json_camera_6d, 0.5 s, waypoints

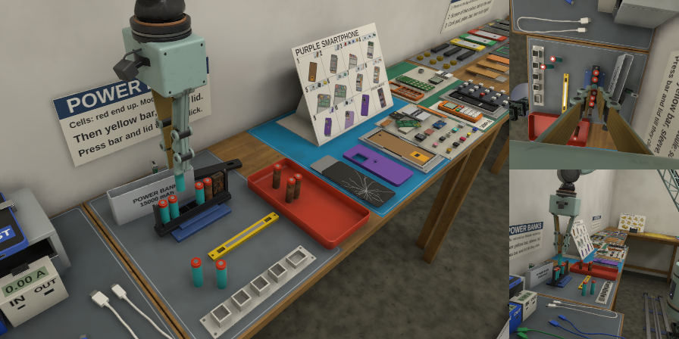R -148 -20 713, -3 79 61, -66 -47 58, 15. Camera 597, 3 -79 -61
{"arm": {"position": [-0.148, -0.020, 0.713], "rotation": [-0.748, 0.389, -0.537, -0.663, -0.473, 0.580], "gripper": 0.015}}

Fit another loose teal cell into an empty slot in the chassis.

{"arm": {"position": [-0.150, 0.026, 0.748], "rotation": [-0.750, 0.391, -0.534, -0.661, -0.473, 0.583], "gripper": 0.000}}
